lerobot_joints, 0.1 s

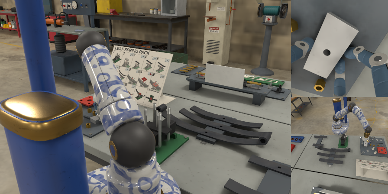R joints -68 50 -24 77 25 54 138, 398 468 884, 2 8 -100, -18 -98 -8, 38, tips 0 -52 146, 15 9 146, -9 6 147. Torso joints 529. Base. Camera -364 -373 1441, 73 57 -38, 61 -79 -2
{"j1.pos": -67.9, "j2.pos": 50.0, "j3.pos": -24.3, "j4.pos": 77.2, "j5.pos": 25.5, "j6.pos": 54.0, "j7.pos": 137.7, "grip.pos": 27, "thumb_x.pos": 0.0, "thumb_y.pos": -52.4, "thumb_z.pos": 146.2, "index_x.pos": 15.1, "index_y.pos": 8.8, "index_z.pos": 146.3, "middle_x.pos": -9.1, "middle_y.pos": 6.1, "middle_z.pos": 146.6, "t1.pos": 529.2, "forward.pos": 0.0, "left.pos": 0.0, "turn_left.pos": 0.0}

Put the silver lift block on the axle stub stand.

{"j1.pos": -67.9, "j2.pos": 50.2, "j3.pos": -24.2, "j4.pos": 77.1, "j5.pos": 25.6, "j6.pos": 53.8, "j7.pos": 137.7, "grip.pos": 25, "thumb_x.pos": 0.0, "thumb_y.pos": -50.8, "thumb_z.pos": 145.9, "index_x.pos": 15.8, "index_y.pos": 8.8, "index_z.pos": 147.1, "middle_x.pos": -5.1, "middle_y.pos": 3.1, "middle_z.pos": 146.6, "t1.pos": 529.0, "forward.pos": 0.1, "left.pos": 0.1, "turn_left.pos": 0.0}
